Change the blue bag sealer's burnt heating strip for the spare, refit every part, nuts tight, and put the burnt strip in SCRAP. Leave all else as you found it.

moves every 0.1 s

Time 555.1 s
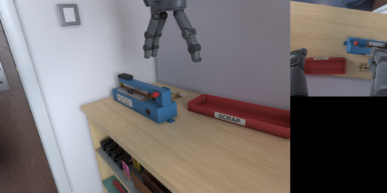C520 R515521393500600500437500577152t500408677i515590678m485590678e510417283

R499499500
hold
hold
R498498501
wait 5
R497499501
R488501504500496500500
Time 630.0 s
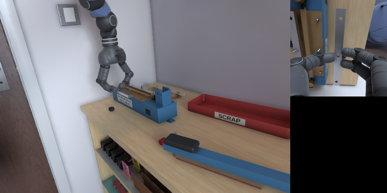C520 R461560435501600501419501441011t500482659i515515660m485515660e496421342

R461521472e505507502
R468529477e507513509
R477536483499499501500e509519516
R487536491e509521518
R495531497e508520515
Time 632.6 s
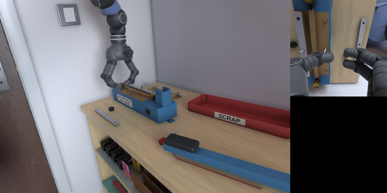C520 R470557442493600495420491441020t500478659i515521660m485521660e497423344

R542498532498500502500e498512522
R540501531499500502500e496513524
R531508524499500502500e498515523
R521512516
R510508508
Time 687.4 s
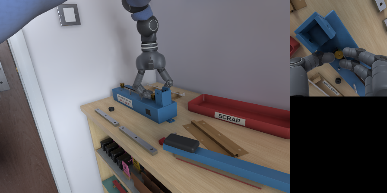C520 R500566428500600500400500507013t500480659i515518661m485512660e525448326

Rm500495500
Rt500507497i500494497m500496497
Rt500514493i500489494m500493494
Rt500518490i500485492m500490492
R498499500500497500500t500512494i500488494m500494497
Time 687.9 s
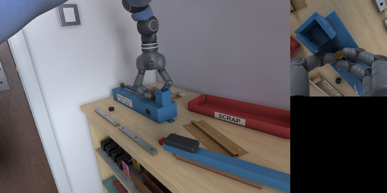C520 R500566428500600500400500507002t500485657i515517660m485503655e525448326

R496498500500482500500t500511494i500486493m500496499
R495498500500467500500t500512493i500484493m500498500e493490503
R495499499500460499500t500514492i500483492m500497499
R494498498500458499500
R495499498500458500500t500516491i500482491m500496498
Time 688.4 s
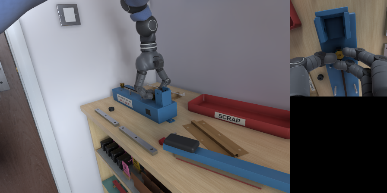C520 R499566428500600500412500452000t500485657i515517660m485499654e522443326

R496499497500461500500i500482491m500496498e493490501
R496499498500475500500
R497499498
hold
hold
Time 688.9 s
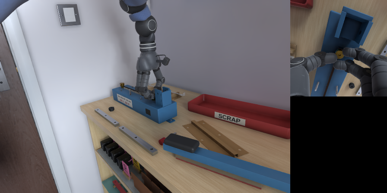C520 R498566427500600500436499423000t500485658i515517661m485498655e520440327

Rt500508496i500490496m500498499
Rt500499500i500499500m500499500
Rt500499500i500501500m500502500
Rt500498500i500503500m500503500
Rt500498499i500504499m500505500
Rt500493500i500508499m500514502
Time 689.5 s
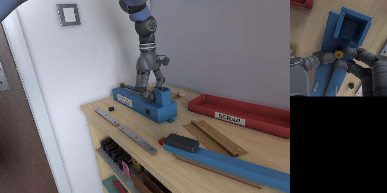C520 R498566427500600500436500423008t500481658i515520661m485502655e520440326

Rt500483500i500514500m500525504
Rt500479502i500514501
Rt500489501i500507500m500520503
Rt500498501
R500498496500507500500m500507501
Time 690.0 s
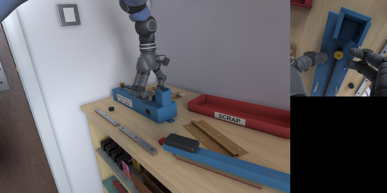C520 R498566427500600500435500424045t500464659i515533661m485530659e520440326

R502496488500520500500t500503499
R498496486500522500500
R491498492500512500500
R489499498
R492499500
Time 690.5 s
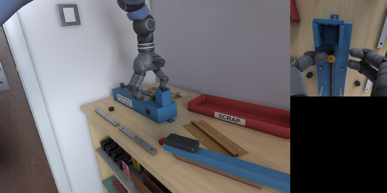C520 R496565422500600500419500441046t500464659i515533661m485532660e523442322

hold
hold
Rt500504499
R495499503t500505499
R490499506
R486500506t500506499e496498511
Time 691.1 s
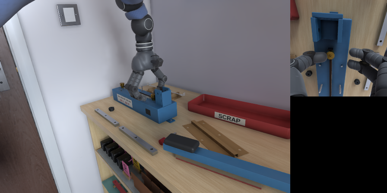C520 R495565424499600500419500442048t500462659i515533661m485532660e522442323

R484501501t500507499e497498507
R482501496t500510498e500501502
R482501490t500513497
R489502500t500514496
R500501525
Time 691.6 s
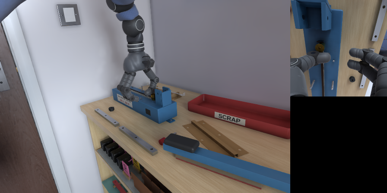C520 R488565425500600500419500441038t500472657i515533661m485532660e520440325

R517501523t500499500
R538500487t500495502e509503479
R533498468t500494502
R502497481
R482498501
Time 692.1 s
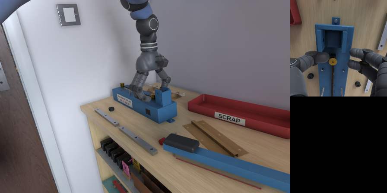C520 R498565421499600501419499441044t500466659i515533661m485532660e523441320

R480499510t500499500
R483499508
R484500501t500505499
R483500495t500507498
R483501491t500511497
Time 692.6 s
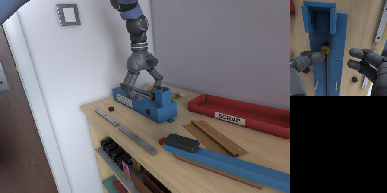C520 R490565424500600501420500440052t500457661i515533661m485532660e521441324

R488502501t500514496
R499501524t500511497e493503525
R516500522t500502500
R538499487t500497501
R534499467
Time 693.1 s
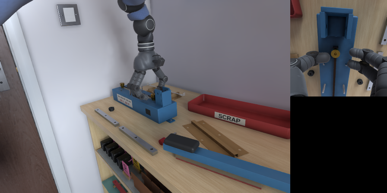C520 R499565424499600500419499441042t500468658i515533661m485532660e521441325

R502498480t500497501
R481498502e496497508
R479498511
R483499508
R484500501t500505499
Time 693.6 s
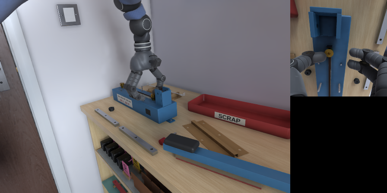C520 R493565424500600500419500441050t500459660i515533661m485532660e521440324

R483500495t500507498
R483501491t500511498
R488501501t500513497
R499500524t500511498
R517500521t500503499
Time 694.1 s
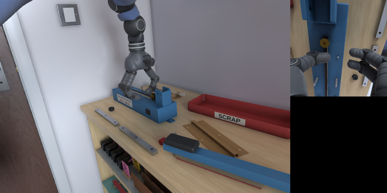C520 R489565429499600500420499441039t500470658i515533661m485532660e520441329

R538500486t500498500e508502478
R533498468t500496501
R502497481t500496501
R481498502
R480499511
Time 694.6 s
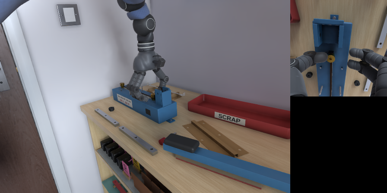C520 R496565423499600500419500441047t500462659i515533661m485532660e522441322

R484500508
R484500501t500505499
R483499495t500507499
R483500491t500509498
R489500501t500511497
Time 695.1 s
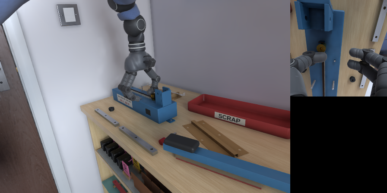C520 R488565423500600500420500440045t500465659i515533661m485532660e521440325

R499500524t500509498e493503525
R516500521t500502500
R538500487t500498501
R534499468t500496501
R502498481
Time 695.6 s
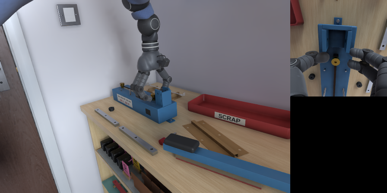C520 R500565421499600500419499441043t500467658i515533661m485532660e523442321

R483498499e496497506
R486499505
hold
Rt500504499
Rt500505499
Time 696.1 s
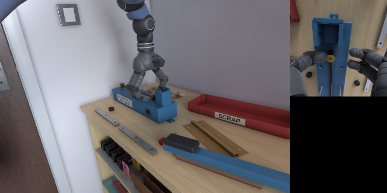C520 R496565422499600500419500441047t500463659i515533661m485532660e522440322

R495499502
R490499506t500506499
R486499506t500507499
R483499501
R482500495t500509498
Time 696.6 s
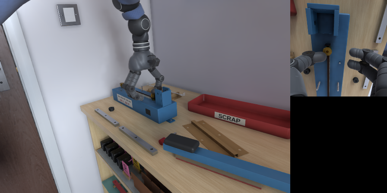C520 R491565424499600500419500441049t500461660i515533661m485532660e521440324

R483500490t500511497
R490500501t500512496
R500501525
R516501522t500499500e497504517
R538500487t500495502e508501479
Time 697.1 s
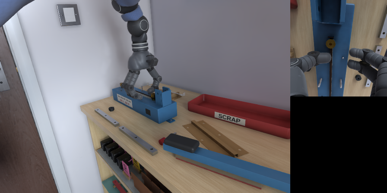C520 R493565429499600499419499441039t500471657i515533661m485532660e519441330

R533498468t500494502
R502497480
R481498501
R480499511
R483499508
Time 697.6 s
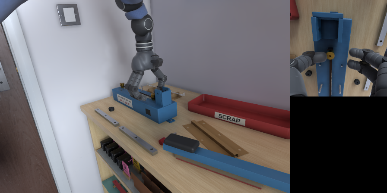C520 R494565424499600500419500441048t500462660i515533661m485532660e522441323

R484499501t500505499
R484499495t500507498
R484500491t500509498
R488500501t500511497
R499501524t500510498e493503525
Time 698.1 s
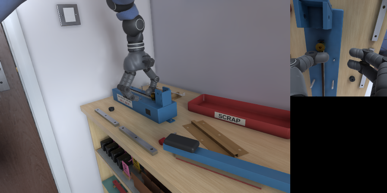C520 R488565425500600500420500440042t500468658i515533661m485532660e520440326

R517501521t500503499
R538500486t500498501
R533498467t500496501
R502497482
R481498502
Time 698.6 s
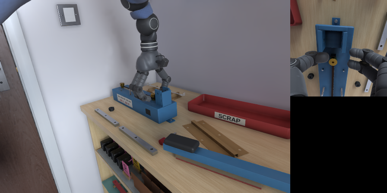C520 R498565421499600501419499441044t500466658i515533661m485532660e523441320

R479499511e494497515
R483499508
R484499501
R484500495t500506499
R484500491t500507499
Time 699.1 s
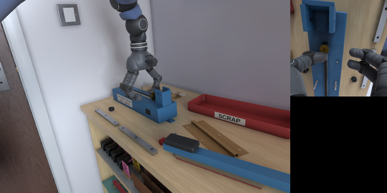C520 R489565424500600500420500440047t500463659i515533661m485532660e521440325

R490500501t500508498
R500500525
R517500522t500501500
R538500487t500498501e508502479
R533499468t500497501
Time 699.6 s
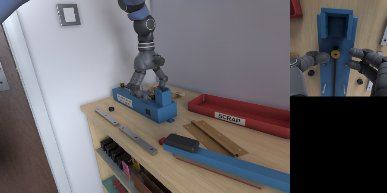C520 R499565424499600499419499441042t500468658i515533661m485532660e521441325

R502497481
R481498501
R480499510
R484499508
R484499501t500505499
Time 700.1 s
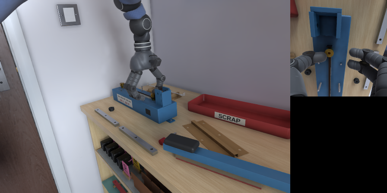C520 R493565424499600500419500441049t500461660i515533661m485532660e521440324

R484499495t500506499
R484500491t500508498
R489501501t500509498
R500500525t500507498e493503525
R517500522500501500500t500501500
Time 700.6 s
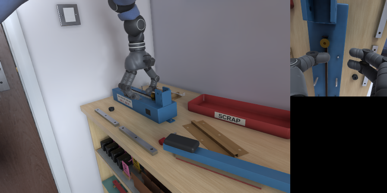C520 R488565427500600500420500441041t500469658i515533661m485532660e519440329

R538500487t500498501
R533498467t500497501
R502497481
R483498500t500498500
Rt500499500
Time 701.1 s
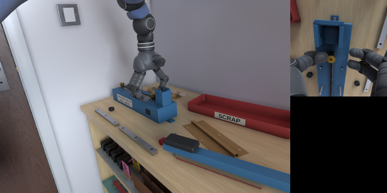C520 R496565422500600500419500441046t500464659i515533661m485532660e522441322

hold
hold
Rt500504499
hold
Rt500505499
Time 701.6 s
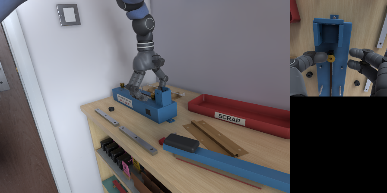C520 R496565422500600500419500441046t500464659i515533661m485532660e522441322

hold
R502500503t500505499e499500503
R509500508t500505499
R510500510500508500500
R505500506500522500500t500502500i500499499
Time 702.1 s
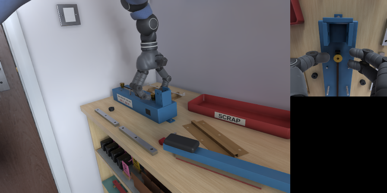C520 R500565425499600500414499449041t500469658i515533661m485532660e522441324

R501501502500530500500t500504501i500490500m500491501
R500501500500532499500i500493500m500493501e506510501
R499501501500523499500t500503500m500495500
R498500501500510500500t500502500i500495500m500494500
Rt500502500i500495500
